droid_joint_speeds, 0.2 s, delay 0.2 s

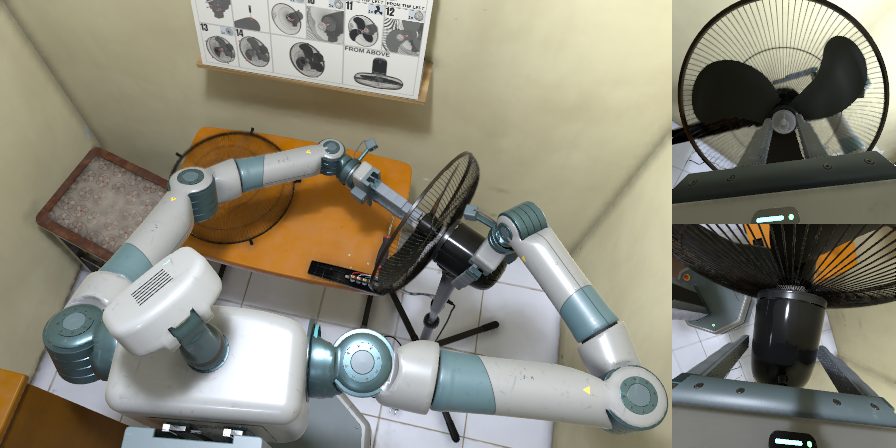R joints 101 98 -100 130 -86 82 -23, 379 -478 983, 11 16 -98, 82 -57 1, 128. L joints 67 -7 -91 57 -16 60 161, 474 -342 990, -58 -82 -2, -11 5 99, 44. Torso joints 722. Base. Camera -163 -246 2259, 43 6 -90, 8 -100 -3

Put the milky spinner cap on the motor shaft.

[0.18, 0.04, 0.35, -0.03, 0.32, 0.43, -0.03, 0.00, 0.00, 0.00, 0.00, 0.00, 0.00, 0.00, 0.00, 0.68, 0.000, 0.000, 0.000, 0.00]
